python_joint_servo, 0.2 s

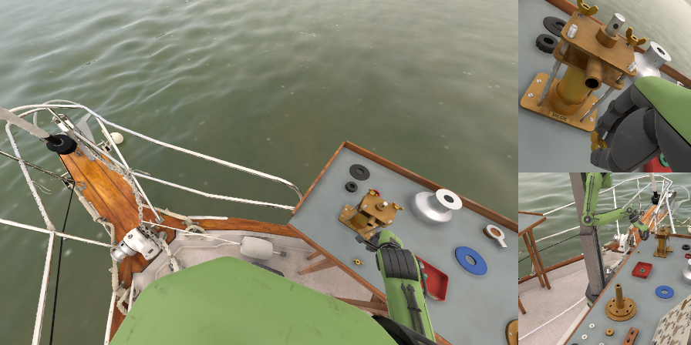R joints -20 29 125 -75 50, 368 -310 116, 1 1 -100, 85 -53 0, 9, tips 15 33 124, 24 58 126, 6 56 125, -10 41 58. Torso joints 920. Base. Camera 116 23 772, 52 19 -83, 34 -94 0
arm.servo_j([-0.357, 0.509, 2.180, -1.312, 0.867])
arm.gripper.move(0.009)
arm.move_thumb(0.015, 0.033, 0.124)
arm.move_index(0.024, 0.058, 0.126)
arm.move_middle(0.006, 0.056, 0.125)
arm.move_ring(-0.010, 0.041, 0.058)
torso.move(0.920)
base.move(0.000, 0.000, 0.000)

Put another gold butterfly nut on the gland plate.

arm.servo_j([-0.272, 0.483, 2.305, -1.521, 0.815])
arm.gripper.move(0.000)
arm.move_thumb(0.015, 0.043, 0.122)
arm.move_index(0.023, 0.053, 0.124)
arm.move_middle(0.006, 0.052, 0.124)
arm.move_ring(-0.010, 0.042, 0.057)
